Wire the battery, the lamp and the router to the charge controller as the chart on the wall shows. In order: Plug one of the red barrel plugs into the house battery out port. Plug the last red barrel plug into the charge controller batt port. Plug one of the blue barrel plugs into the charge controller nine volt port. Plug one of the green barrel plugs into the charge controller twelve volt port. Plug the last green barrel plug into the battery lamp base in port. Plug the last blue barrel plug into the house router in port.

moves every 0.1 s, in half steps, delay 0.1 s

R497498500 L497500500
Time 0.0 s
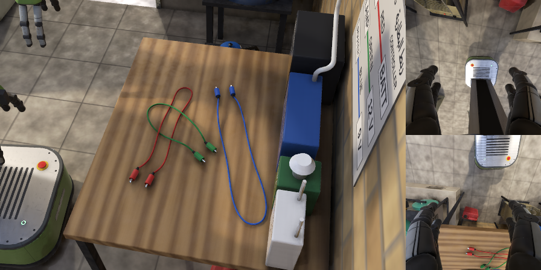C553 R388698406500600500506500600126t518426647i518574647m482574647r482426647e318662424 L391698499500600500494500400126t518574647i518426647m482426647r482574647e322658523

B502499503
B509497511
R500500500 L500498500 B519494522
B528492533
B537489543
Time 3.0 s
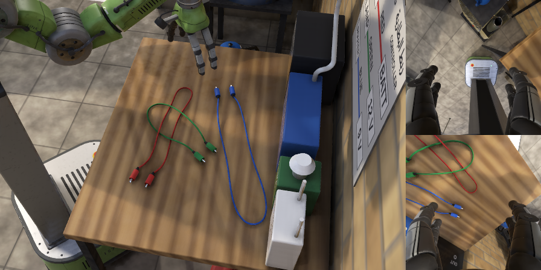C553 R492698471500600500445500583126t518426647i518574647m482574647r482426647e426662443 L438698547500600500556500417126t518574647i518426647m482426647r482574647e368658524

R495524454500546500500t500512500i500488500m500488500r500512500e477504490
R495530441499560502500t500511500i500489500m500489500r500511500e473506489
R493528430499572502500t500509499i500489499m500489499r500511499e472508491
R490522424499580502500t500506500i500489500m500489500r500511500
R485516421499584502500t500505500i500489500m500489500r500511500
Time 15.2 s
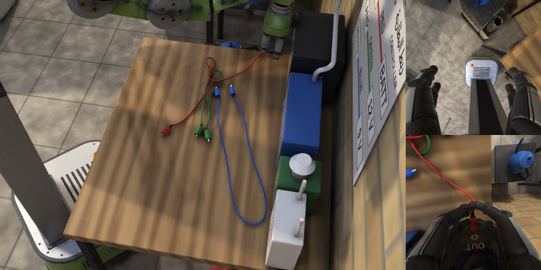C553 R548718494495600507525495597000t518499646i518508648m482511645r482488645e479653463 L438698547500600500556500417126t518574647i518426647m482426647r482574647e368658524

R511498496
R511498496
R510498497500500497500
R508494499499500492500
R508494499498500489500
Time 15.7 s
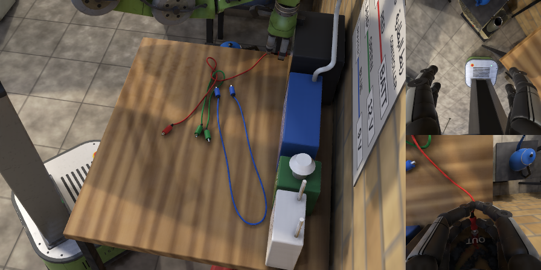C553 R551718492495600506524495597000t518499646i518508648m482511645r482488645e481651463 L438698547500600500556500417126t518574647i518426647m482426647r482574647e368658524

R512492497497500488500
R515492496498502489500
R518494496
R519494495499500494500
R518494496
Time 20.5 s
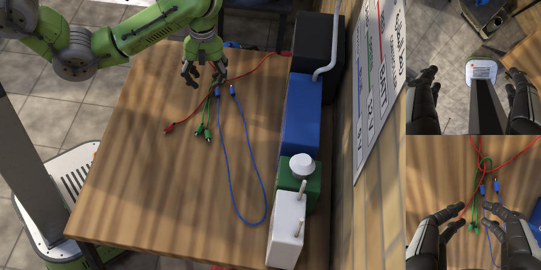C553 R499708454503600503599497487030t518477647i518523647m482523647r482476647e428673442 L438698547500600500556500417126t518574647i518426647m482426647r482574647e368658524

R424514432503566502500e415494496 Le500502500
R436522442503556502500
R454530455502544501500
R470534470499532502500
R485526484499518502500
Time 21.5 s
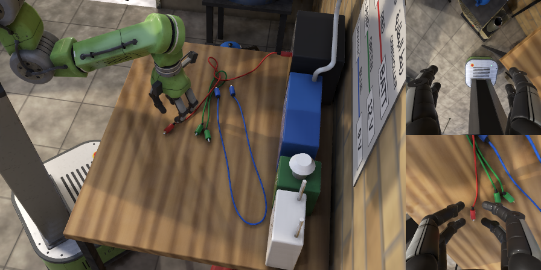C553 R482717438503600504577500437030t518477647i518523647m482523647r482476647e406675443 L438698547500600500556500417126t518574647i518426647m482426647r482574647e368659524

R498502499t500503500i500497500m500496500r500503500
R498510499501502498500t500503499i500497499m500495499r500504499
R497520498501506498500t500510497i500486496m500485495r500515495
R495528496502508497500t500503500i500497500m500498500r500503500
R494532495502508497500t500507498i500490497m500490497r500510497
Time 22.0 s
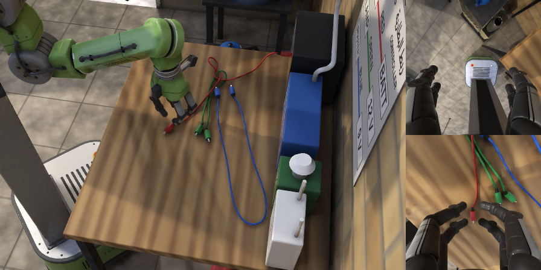C553 R482720438504600504576500435017t518483645i518516645m482514645r482485645e405676443 L438698547500600500556500417126t518574647i518426647m482426647r482574647e368659524

R495534496502510497500t500497501i500504502m500505502r500495502
R495532496502510497500
R497526498t500496502
R498518499501502498500
R500512500
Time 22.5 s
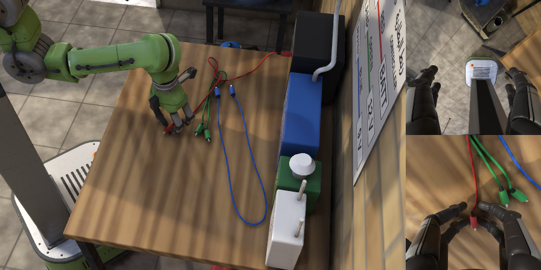C553 R481728437506600506571500430021t518481646i518518646m482517646r482482646e402677444 L438698547500600500556500417126t518574647i518426647m482426647r482574647e368659524

R497508500
Rm500502501r500500501
Rt500506500i500496500m500497501r500503501
R498508499
Rt500506500i500495501m500496501r500503501
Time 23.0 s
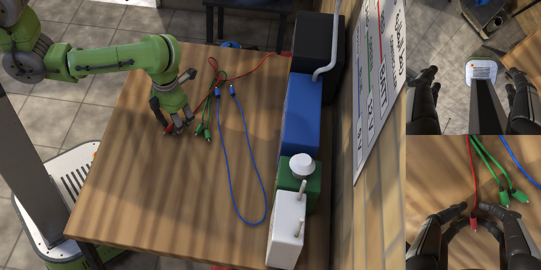C553 R481728437507600506571499430017t518484647i518517646m482517646r482482646e402677444 L438698547500600500556500417126t518574647i518426647m482426647r482574647e368659524

Rt500506500i500495500m500495500r500505500
R497510500t500506500i500495500m500494500
R497510500502500501500t500506500i500494500r500505500
Rt500505500i500495500m500494500r500504500
Ri500495500r500504500
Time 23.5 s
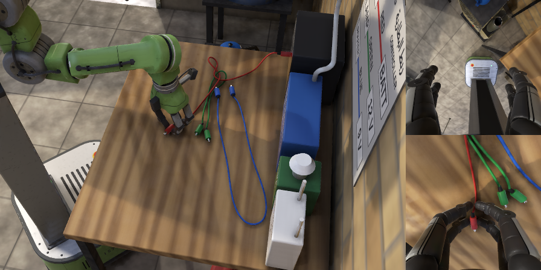C553 R482728437507600505571499430001t518493647i518510647m482514647r482486646e402677444 L438698547500600500556500417126t518574647i518426647m482426647r482574647e368659524

Rt500506500i500494500m500497500r500499500
Ri500494500m500499500r500499500
Rt500505499i500492499
R495506504t500506497i500492496m500494498r500505499
R495498504t500513493i500482491m500484494r500515495
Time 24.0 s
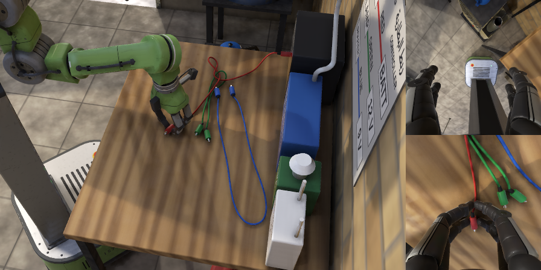C553 R482728437507600505571499430000t518496648i518508649m482514647r482486646e402677444 L438698547500600500556500417126t518574647i518426647m482426647r482574647e368659524

R495488504t500521488i500471483m500473487r500526488
R497474500t500525485i500465477m500467482r500532482
R498464499t500524485i500465477m500468482
R500464500
R498472499
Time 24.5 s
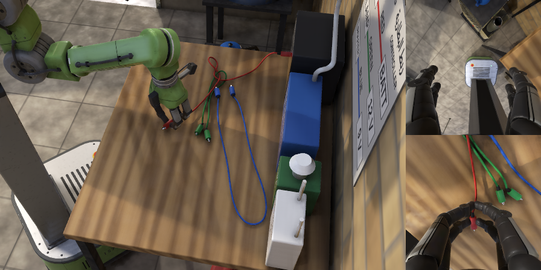C553 R481723437507600506571500430000t518498647i518507648m482511646r482488646e402676444 L438698547500600500556500417126t518574647i518426647m482426647r482574647e368658524

R498480499m500469482
R500488500
R500494500
hold
hold
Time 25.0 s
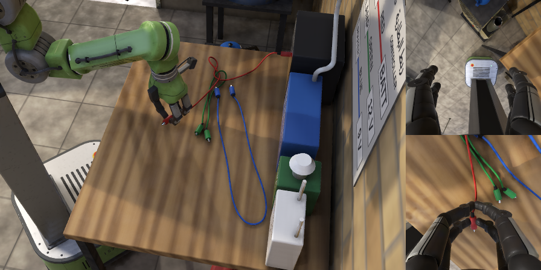C553 R481719437506600506571500430000t518498647i518507648m482511646r482488646e403676444 L438698547500600500556500417126t518574647i518426647m482426647r482574647e368658524

hold
R508494503500490500500t500527482i500460471m500464477r500536477
R518490509500476500500t500528481i500459470m500463476r500537476
R535486514500460500500
R545486519500448500500
R556486522500438500500
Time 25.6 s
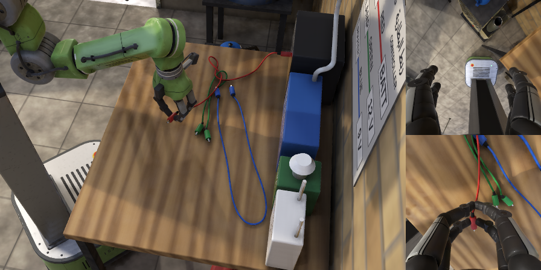C553 R485718439505600507581500442000t518498647i518507648m482511646r482488646e408676443 L438698547500600500556500417126t518574647i518426647m482426647r482574647e368658524

R560488523500432500500
R563492523500430500500
R561494522501428498500
R561496522501428498500
R563498520501428498500
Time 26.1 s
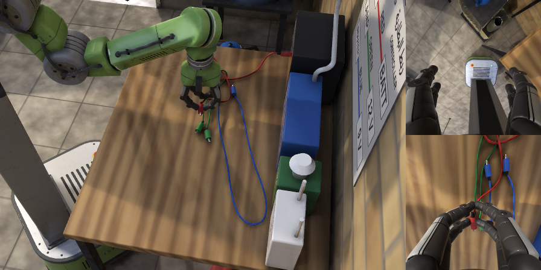C553 R501715445500600508600500497000t518498647i518507648m482511646r482488646e427674441 L438698547500600500556500417126t518574647i518426647m482426647r482574647e368659524

R564498518500430500500
R564498516500430500500
R563498513501428498500
R564498511501428498500
R565500507501430498500
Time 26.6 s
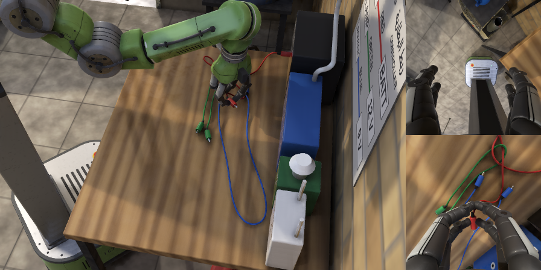C553 R517716449494600507582501558000t518498647i518507648m482511646r482488646e446670442 L438698547500600500556500417126t518574647i518426647m482426647r482574647e368659524

R566504502501430498500
R560506498500438497500
R549506495500448497500
R538504493500462497500
R528504493500474497500
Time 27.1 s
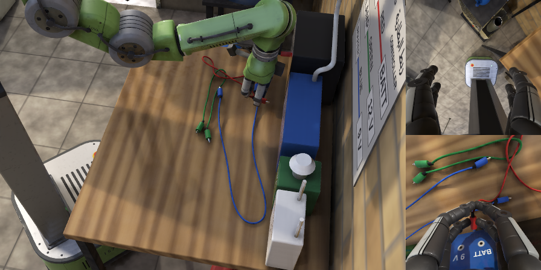C553 R534717449491600503537500593000t518498647i518507648m482511646r482488646e462663443 L438698547500600500556500417126t518574647i518426647m482426647r482574647e368659524

R516504495501486498500
R511500496
hold
hold
hold
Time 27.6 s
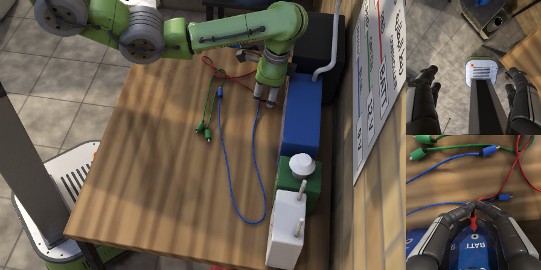C553 R539718448491600503525500597000t518498647i518507648m482511646r482488646e467661443 L438698547500600500556500417126t518574647i518426647m482426647r482574647e368658524

R497498500
hold
R503498500498500499500
R507498498
R510496497
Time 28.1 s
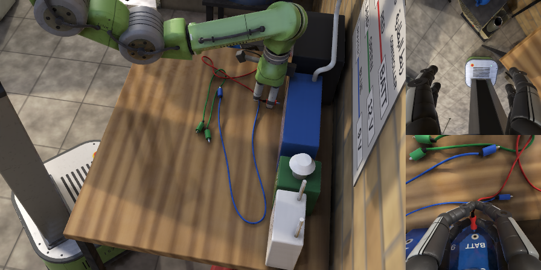C553 R539718448492600502525500597000t518498647i518507648m482511646r482488646e467661443 L438698547500600500556500417126t518574647i518426647m482426647r482574647e368658524

R510496497
R511498498
R510498497
R510496497500500497500
R510496497498498496500
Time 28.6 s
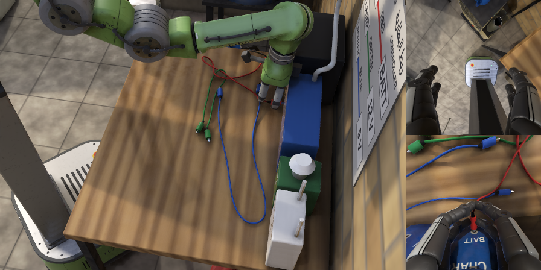C553 R542718447492600502525500597000t518498647i518507648m482511646r482488646e470659443 L438698547500600500556500417126t518574647i518426647m482426647r482574647e368658524

R512496497498500493500
R514498495497500488500
R516498495
R516498495
hold
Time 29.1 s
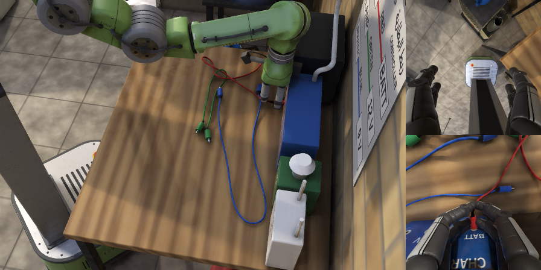C553 R544718447497600500525500597000t518498647i518507648m482511646r482488646e469661443 L438698547500600500556500417126t518574647i518426647m482426647r482574647e368659524

Rm500463476
hold
hold
hold
R504498498
R498498499
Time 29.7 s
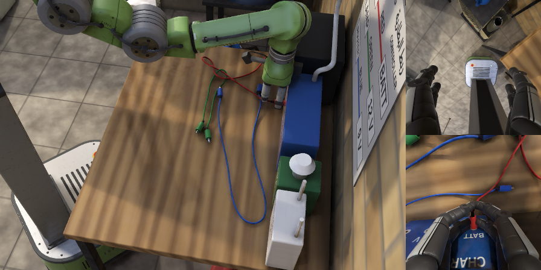C553 R544718447497600501525500597000t518498647i518507648m482510646r482488646e470660443 L438698547500600500556500417126t518574647i518426647m482426647r482574647e368659524

R496498499
R493498500
hold
hold
Rm500464476
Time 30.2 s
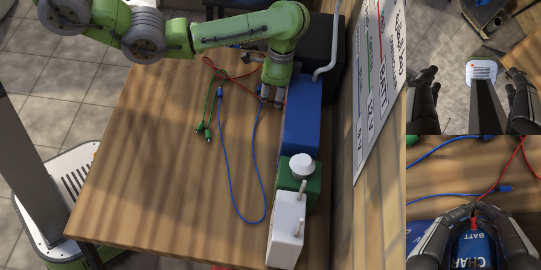C553 R544718447498600500525500597000t518498647i518507648m482511646r482488646e468661443 L438698547500600500556500417126t518574647i518426647m482426647r482574647e368658524

R497500500t500517488i500471480m500473484r500527484
R500500500t500496497i500495494m500494496r500506496
Rt500483499i500513498m500510500r500491500
R500496500t500481501i500517500m500513501r500489501
R498492499i500517502m500514501r500488501
R493478500i500509501m500508501r500493501
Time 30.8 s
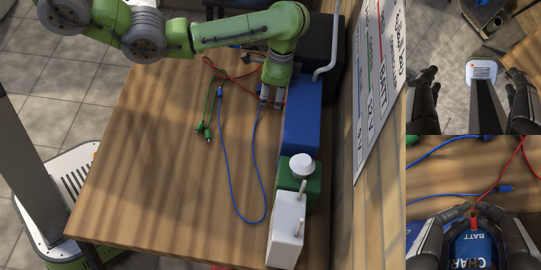C553 R544718447498600500525500597014t518484646i518515645m482517646r482483646e468661443 L438698547500600500556500417126t518574647i518426647m482426647r482574647e368659524

R482464501500504500500m500502500r500498500
R472458501500526500500m500499500
R463462499500552500500r500501500
R454474498502572501500
R448486493502582504500m500499500
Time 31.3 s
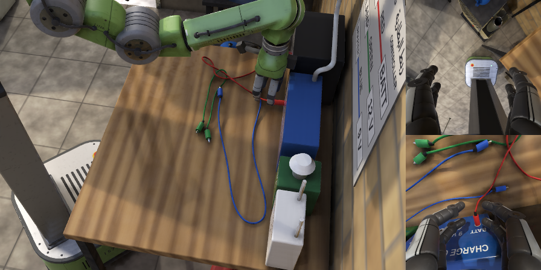C553 R539710447498600501542500591030t518477647i518523646m482524646r482476647e464662443 L438698547500600500556500417126t518574647i518426647m482426647r482574647e368658524

R449496481502586504500
R457504470502586501500
R477512457502586501500
R494518448502584501500
R507522450502574501500
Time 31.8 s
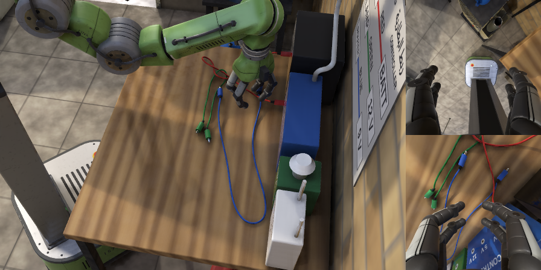C553 R529710441499600504592500538030t518477647i518523646m482523646r482477647e455667441 L438698547500600500556500417126t518574647i518426647m482426647r482574647e368658524

R511526458502564501500
R513522470500550500500
R509518479500538500500
R502516487500522497500
R499512492
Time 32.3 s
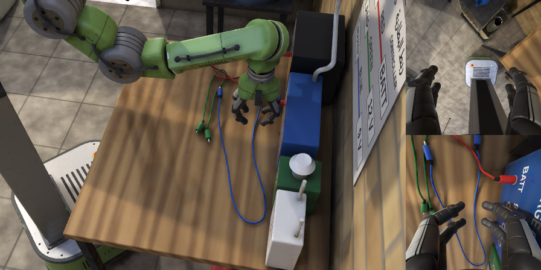C553 R532716431500600505599501486030t518477647i518524646m482523646r482477647e457670437 L438698547500600500556500417126t518574647i518426647m482426647r482574647e368659524

R498506496
hold
R498498499
hold
R497500500t500504500i500498500m500498500r500503500
R498508503499500502500t500505500i500496500m500495500r500505500
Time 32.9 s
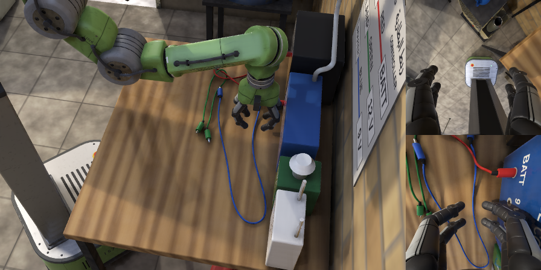C553 R532718430501600505598500483030t518477647i518523646m482523646r482477647e456670437 L438698547500600500556500417126t518574647i518426647m482426647r482574647e368659524

R498518506i500496500
R498526506497500500500i500496500m500496500r500504500
R496534505497500500500t500505498i500495498m500495498r500506498
R498532503496500499500t500500499i500498500m500499500r500501500
R498528503497500500500t500499500
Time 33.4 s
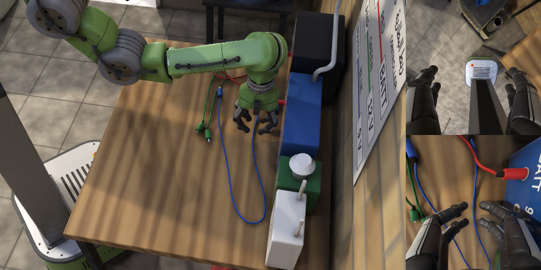C553 R532725431500600503598501482017t518484646i518518646m482516646r482484646e456671437 L438698547500600500556500417126t518574647i518426647m482426647r482574647e368659524

R497520500t500498501
R497512500
R497506500
hold
hold
Rt500503500i500498500m500498500r500502500
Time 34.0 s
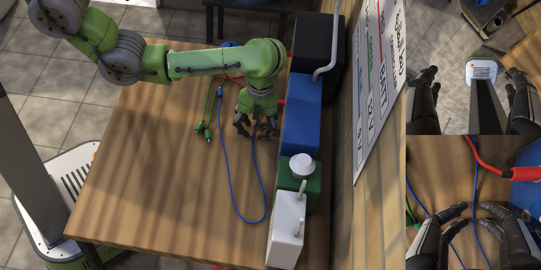C553 R532728431500600502598500482019t518483647i518518646m482517646r482483646e456672438 L438698547500600500556500417126t518574647i518426647m482426647r482574647e368658524

Rt500505500i500496500m500496500r500504500
Rt500505500i500496500
Rt500505500i500496500m500496500r500504500
Rt500505500i500496500m500496500r500504500
Rt500505500i500496500m500496500r500504500
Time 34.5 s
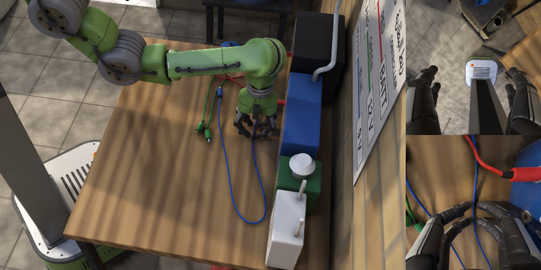C553 R532729431500600502598500482009t518489647i518514646m482513646r482487646e456672438 L438698547500600500556500417126t518574647i518426647m482426647r482574647e368659524

Rt500505500i500496500m500496500r500504500
Rt500505500i500496500m500496500r500504500
Rt500503500i500496500m500496500r500504500
Rt500505500i500495500m500496500r500504500
Rt500505500i500495500m500496500r500504500
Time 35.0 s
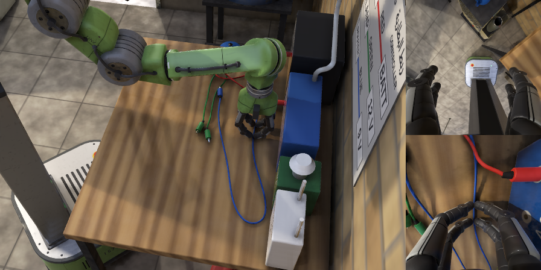C553 R532729431500600502598500482000t518495647i518509647m482508646r482492646e456672438 L438698547500600500556500417126t518574647i518426647m482426647r482574647e368659524

Ri500494499m500496500r500505500
R497498500i500493499m500495500r500505500
R498496499i500492499m500494500r500506500
R497494498m500493499r500506499
R496490489t500510495i500487494m500489494r500512494
R493486480t500516491i500478487m500479488r500522488
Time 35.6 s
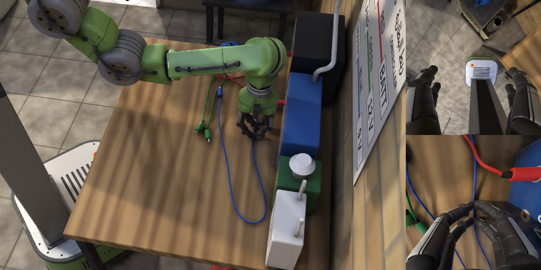C553 R532728431500600502598501482000t518496649i518507649m482506649r482494649e456672438 L438698547500600500556500417126t518574647i518426647m482426647r482574647e368659524

R491484468t500521488i500471482m500473483r500528483
R489488459
R484492448
R483494440t500498499i500497498m500499499r500501499
R482496434
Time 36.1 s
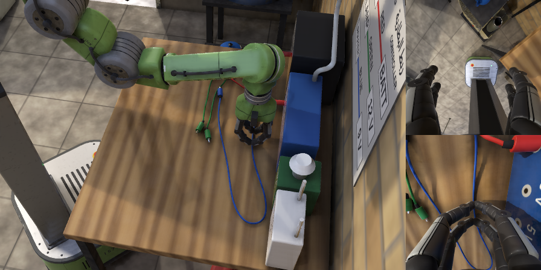C553 R530725422500600502598500482000t518498647i518507648m482505647r482495647e455672435 L438698547500600500556500417126t518574647i518426647m482426647r482574647e368658524

R482498428
R479498421t500509495i500485493m500486493r500514493
R478496416t500516492i500476488m500477488r500522488
R476496412t500517491i500474486m500475486r500524486
R475498408i500475486m500476487
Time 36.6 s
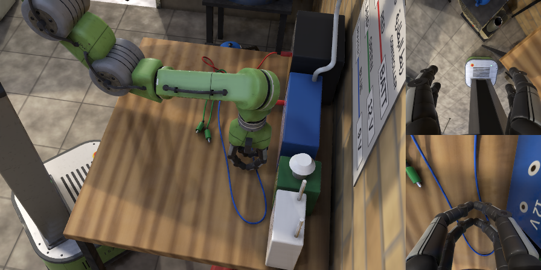C553 R525725403500600503598500482000t518495647i518506647m482506647r482495647e454671429 L438698547500600500556500417126t518574647i518426647m482426647r482574647e368658524

R475498403497508500500t500514493i500478488m500479489r500522488
R475496401497518500500t500515492
R469496401497528500500
R459496406498534499500
R440496424498536499500m500478488
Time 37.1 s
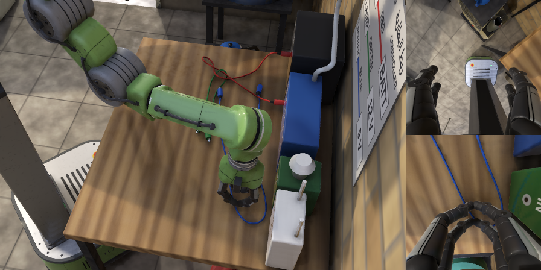C553 R519725378500600502596501471000t518496646i518506647m482505647r482495647e455669419 L438698547500600500556500417126t518574647i518426647m482426647r482574647e368659524

R421498445500536500500i500477487
R409496471499534502500
R406496491499534502500
R409498504499532502500
R414500508500532500500
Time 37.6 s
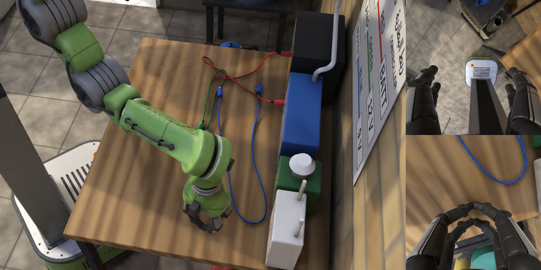C553 R500724366501600502582500443000t518496646i518506647m482505647r482495647e445672418 L438698547500600500556500417126t518574647i518426647m482426647r482574647e368659524

R418500508500530500500
R424500508499528502500
R430500507500526503500
R435500506502522501500
R444498505500516500500
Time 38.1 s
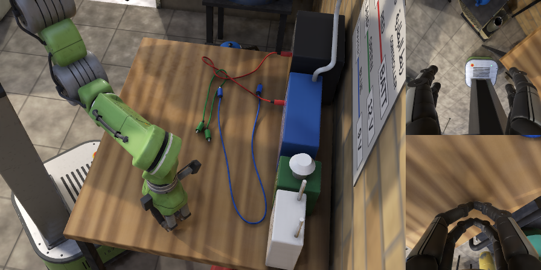C553 R479724367502600501565500424000t518496646i518506647m482505647r482495647e433676427 L438698547500600500556500417126t518574647i518426647m482426647r482574647e368658524

R451498505499512502500
R459500504
R466500505t500514493i500478488
R476498505t500507496i500486492m500487493r500513493
R485500504t500492499i500504497m500504498r500496498
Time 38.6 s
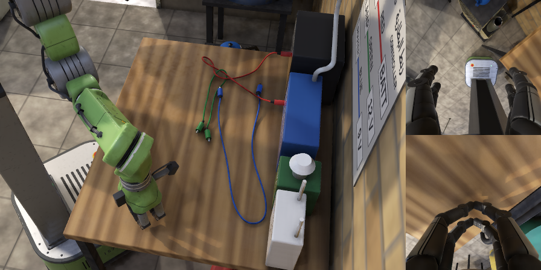C553 R468724368501600501557500418000t518496646i518506647m482505647r482495647e427677432 L438698547500600500556500417126t518574647i518426647m482426647r482574647e368658524

R492498501t500483500i500516499m500516500r500484500
R496496499t500483500i500517500m500517500r500483500
R498492499t500488501
R500486500
R499472502
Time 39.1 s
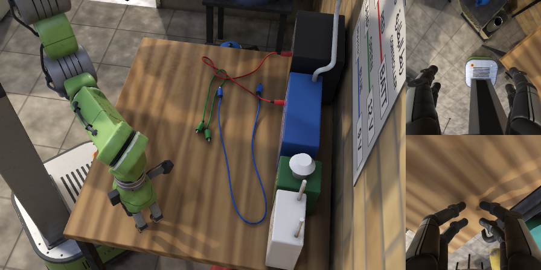C553 R466724369501600501558500418026t518478646i518521646m482520646r482480646e427677433 L438698547500600500556500417126t518574647i518426647m482426647r482574647e368659524

R499460502
R497458500
R499466502
R499482502
hold
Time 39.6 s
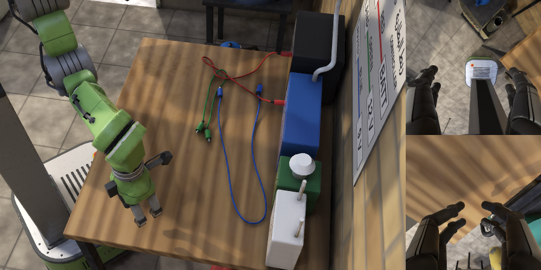C553 R466715369501600500557500418030t518477647i518523646m482523646r482477647e427675432 L438698547500600500556500417126t518574647i518426647m482426647r482574647e368659524

hold
hold
hold
R506498515500486500500
R517496530501470498500
R527496551501452498500
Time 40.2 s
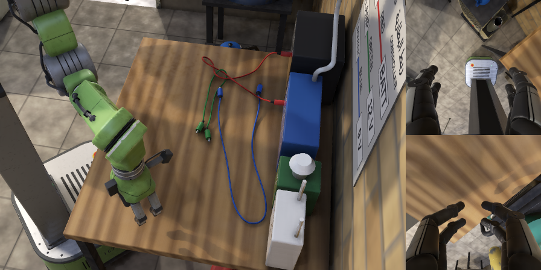C553 R466715370501600501560500420030t518477647i518523646m482523646r482477647e427674432 L438698547500600500556500417126t518574647i518426647m482426647r482574647e368659524

R534496564500438500500
R540494576500426500500
R546494582501418498500
R547494583503414500500
R547494581503412500500
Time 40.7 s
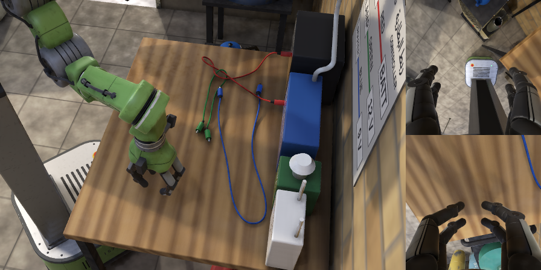C553 R476713386500600501594500465030t518477647i518523646m482523646r482477647e424673438 L438698547500600500556500417126t518574647i518426647m482426647r482574647e368658524

R546494578503412500500
R546494575504412498500
R547494573504414498500
R548494572503414500500
R548494572503414500500
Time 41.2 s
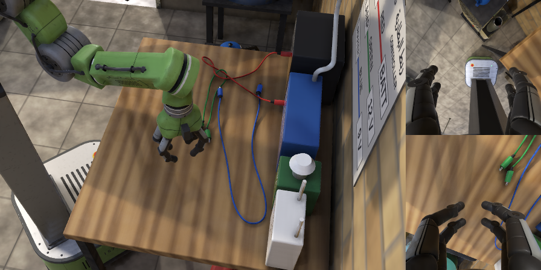C553 R489712406499600502591500542030t518477647i518523646m482523646r482477647e424671440 L438698547500600500556500417126t518574647i518426647m482426647r482574647e368659524

R550492570503414500500
R552492567503414500500
R553492565501414498500
R556494565501414498500
R558492566503414500500
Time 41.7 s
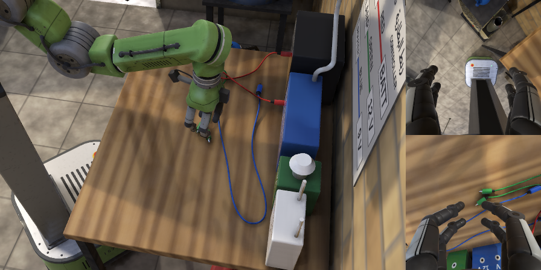C553 R502711424496600501535501594030t518477647i518523646m482523646r482477647e432667439 L438698547500600500556500417126t518574647i518426647m482426647r482574647e368659524

R558492566503412500500
R562492564501412498500
R563494566500414500500
R565492567500414500500
R565496567501414498500
